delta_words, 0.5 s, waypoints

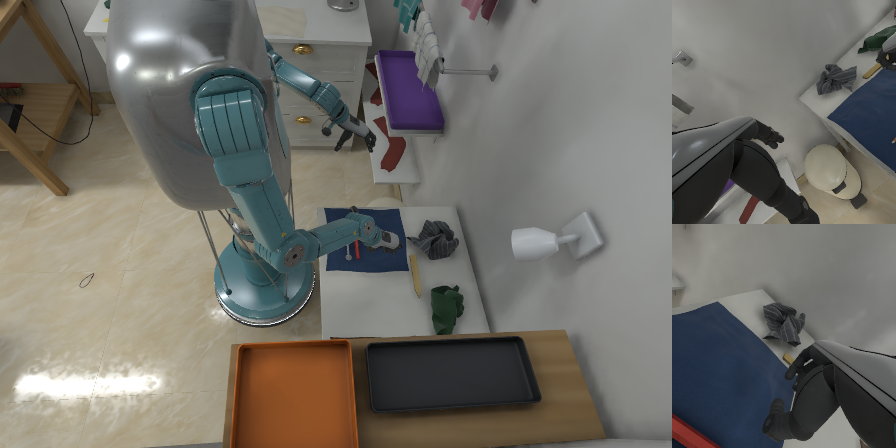R 231 1029 510, 0 100 0, 100 0 5, 20, tips 17 23 107, 17 71 108, 6 43 74. L 129 886 824, 0 100 0, -100 0 -7, 96, tips 15 12 123, 21 -106 124, 4 -106 125. Base. Camera 1079, 7 86 51, 100 -8 0

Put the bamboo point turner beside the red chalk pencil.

R right 89 down 1 near 57t500500500i500500500m500500500 L up 1m500500500 B500500500
